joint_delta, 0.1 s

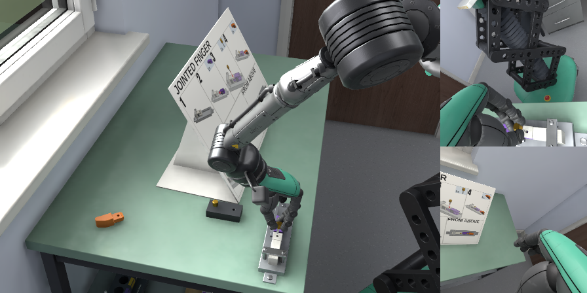R joints 117 14 -78 114 -100 104 -83, 357 73 400, 0 0 -100, 100 0 0, 96, tips 15 -12 123, 21 106 124, 4 106 125, -13 107 122, -28 104 102. L joints 15 113 -62 106 146 -60 -140, 187 455 69, -1 -1 -100, 26 96 -1, 2, tips 15 -37 124, 25 -54 126, 6 -54 125, -10 -43 56, -22 -42 51. Torso joints 273. Base. Camera -305 963 779, 64 -47 -61, -58 -81 2

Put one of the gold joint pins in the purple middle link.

L498492499496496504500498t503490497i497508497m500503499r499500500l500500500 B500500500
